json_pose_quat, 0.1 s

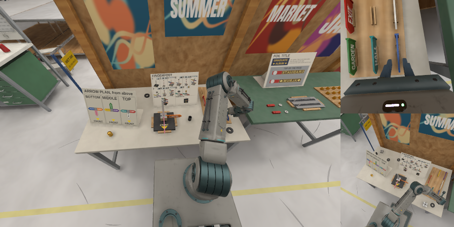R 544 -382 74, 40 -2 -91, -6 -100 0, 30. Base. Camera -2 146 833, 60 -3 -80, -6 -100 0
{"arm": {"position": [0.544, -0.382, 0.074], "rotation": [0.005, 0.978, -0.032, 0.207], "gripper": 0.030}, "base": [0.000, 0.000, 0.000]}

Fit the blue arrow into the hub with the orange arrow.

{"arm": {"position": [0.553, -0.383, 0.065]}}
